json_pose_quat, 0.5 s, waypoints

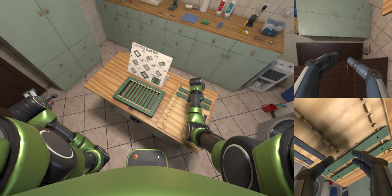R 545 -379 90, 17 -11 -98, 88 46 11, 44, tips 0 -31 145, 12 29 146, -12 30 147. L 391 589 422, 64 72 -26, -20 -17 -96, 20, tips 0 19 146, 12 -18 147, -12 -18 147. Base. Camera 99 1 931, 49 1 -87, 2 -100 0
{"right": {"position": [0.545, -0.379, 0.090], "rotation": [0.103, 0.520, 0.848, -0.001], "gripper": 0.044, "thumb": [0.000, -0.031, 0.145], "index": [0.012, 0.029, 0.146], "middle": [-0.012, 0.030, 0.147]}, "left": {"position": [0.391, 0.589, 0.422], "rotation": [0.573, -0.736, 0.298, -0.205], "gripper": 0.020, "thumb": [0.000, 0.019, 0.146], "index": [0.012, -0.018, 0.147], "middle": [-0.012, -0.018, 0.147]}, "base": [0.000, 0.000, 0.000]}

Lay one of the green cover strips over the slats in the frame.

{"right": {"position": [0.583, -0.392, 0.089], "rotation": [-0.007, 0.092, 0.993, -0.071], "thumb": [0.000, -0.032, 0.145], "index": [0.012, 0.030, 0.146], "middle": [-0.012, 0.030, 0.146]}, "left": {"position": [0.391, 0.589, 0.423]}}
